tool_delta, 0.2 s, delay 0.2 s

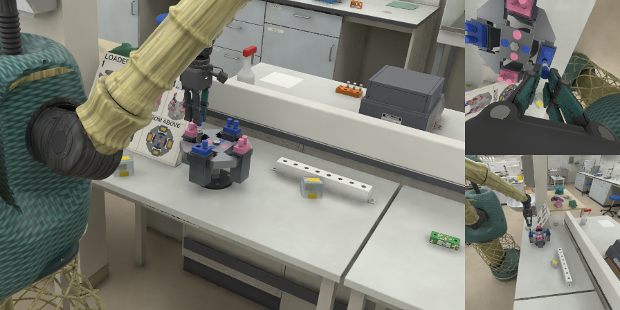R -59 637 1445, 0 100 0, -50 0 -87, 15. Base. Camera 881, 3 46 89, 100 -7 0

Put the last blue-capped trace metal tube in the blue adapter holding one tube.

R500500523500500500494 B500500500
